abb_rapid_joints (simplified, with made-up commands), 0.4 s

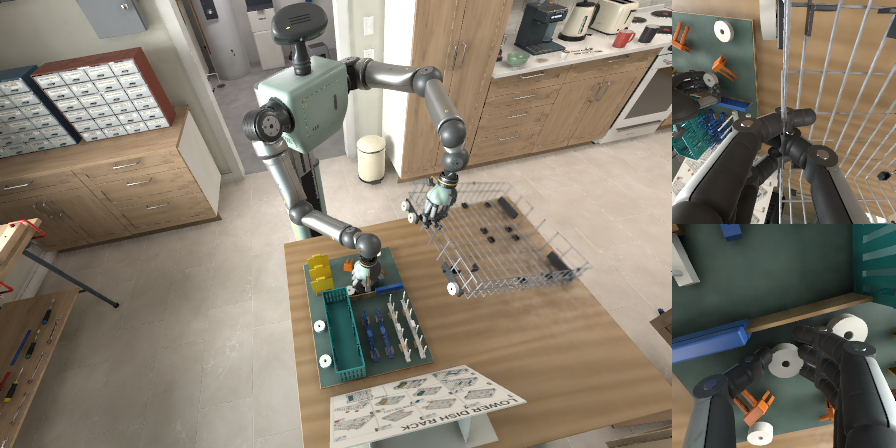R joints 19 5 2 91 5 -111 130, 558 -297 31, -2 -4 -100, -74 -67 4, 24, tips 0 -20 144, 23 17 145, 0 22 146, -23 21 146. L joints 98 5 -104 58 -66 23 22, 655 -43 209, 2 -32 -95, 59 77 -24, 0, tips 0 -14 135, 23 19 134, 0 -20 152, -23 12 140. Torso joints 837. Base. Camera 914 -732 1014, -49 45 -75, 75 66 -10
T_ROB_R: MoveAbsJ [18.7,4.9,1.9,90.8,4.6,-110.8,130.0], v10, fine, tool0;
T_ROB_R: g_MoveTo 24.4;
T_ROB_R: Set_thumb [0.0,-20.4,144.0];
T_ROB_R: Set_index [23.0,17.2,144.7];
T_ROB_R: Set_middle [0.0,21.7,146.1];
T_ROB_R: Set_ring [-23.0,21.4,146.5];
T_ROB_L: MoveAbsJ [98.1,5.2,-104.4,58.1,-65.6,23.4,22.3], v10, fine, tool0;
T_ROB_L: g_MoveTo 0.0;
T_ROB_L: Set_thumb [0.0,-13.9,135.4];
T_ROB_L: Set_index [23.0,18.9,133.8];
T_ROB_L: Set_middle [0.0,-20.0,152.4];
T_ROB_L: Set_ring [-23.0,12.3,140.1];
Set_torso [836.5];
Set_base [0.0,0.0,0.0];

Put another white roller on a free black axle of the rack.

T_ROB_R: MoveAbsJ [19.3,5.2,1.8,92.5,4.7,-112.9,129.9], v40, fine, tool0;
T_ROB_R: g_MoveTo 8.5;
T_ROB_R: Set_thumb [0.0,-4.9,137.9];
T_ROB_R: Set_index [23.0,11.2,143.1];
T_ROB_R: Set_middle [0.0,9.4,142.5];
T_ROB_R: Set_ring [-23.0,8.8,142.1];
T_ROB_L: MoveAbsJ [98.3,5.2,-104.4,58.1,-65.9,23.6,22.1], v10, fine, tool0;
T_ROB_L: g_MoveTo 0.1;
T_ROB_L: Set_thumb [0.0,-30.7,121.1];
T_ROB_L: Set_index [23.0,23.9,130.8];
T_ROB_L: Set_middle [0.0,20.3,132.8];
T_ROB_L: Set_ring [-23.0,14.8,138.4];
